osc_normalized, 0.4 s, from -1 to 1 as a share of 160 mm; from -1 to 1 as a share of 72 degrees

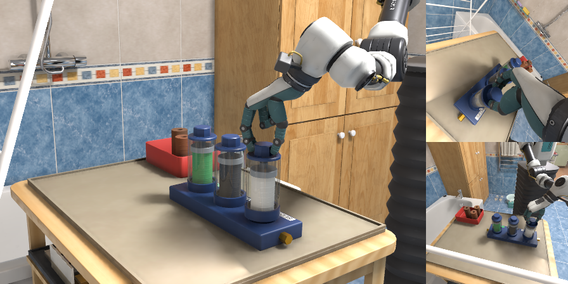R 581 -292 992, 1 0 -100, -12 -99 0, 31, tips 15 24 124, 24 70 126, 6 70 126, -10 42 57, -22 41 52. Base. Camera 1429 112 1244, -83 -50 -25, -52 85 0

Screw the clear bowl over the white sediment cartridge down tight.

[-0.002, 0.000, 0.000, 0.002, 0.002, 0.101, 0.18, -0.016, -0.105, 0.015, 0.008, 0.078, 0.010, 0.000, 0.082, 0.016, 0.000, 0.000, 0.000, 0.000, 0.000, 0.000, 0.000, 0.000, 0.000]
